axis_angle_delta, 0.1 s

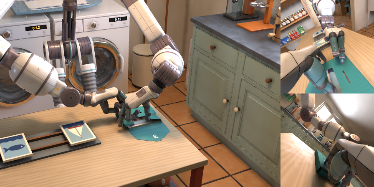R 628 60 42, 24 62 -75, 1 77 64, 0, tips 30 54 100, 26 60 154, 8 54 93. L 698 75 34, -12 0 -99, -6 100 0, 71, tips 22 4 153, 22 -120 154, 9 -54 93. Base. Camera 2025 -499 937, -80 36 -47, 39 92 4

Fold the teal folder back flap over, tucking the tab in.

right position: 0.0 0.0 -0.1; thumb: 0.0 0.1 -0.1; index: 0.0 -0.1 0.0
left position: 0.2 0.0 0.1; rotation: -0.67 -0.21 -0.71 0.7; gripper: 7.2; thumb: 0.0 0.0 0.0; index: 0.0 -0.1 0.0; middle: 0.0 0.0 -0.1
base: 0.0 0.0 0.0
